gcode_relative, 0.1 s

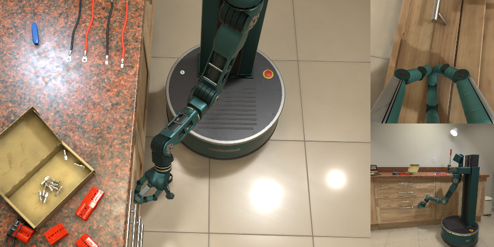R 560 -332 403, 53 -62 -58, -28 -77 57, 3, tips 0 -10 152, 9 5 152, -7 4 151. Camera 1060 -140 2096, -43 -2 -90, -3 100 0

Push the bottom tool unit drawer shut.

G91 G1 X-0.2 Y2.2 Z0.0 A0.0 B0.0 C0.0 S11.5
M100 (thumb) 0.0 -3.2 0.1
M100 (index) 1.6 1.4 -0.1
M100 (middle) -3.0 2.0 0.0
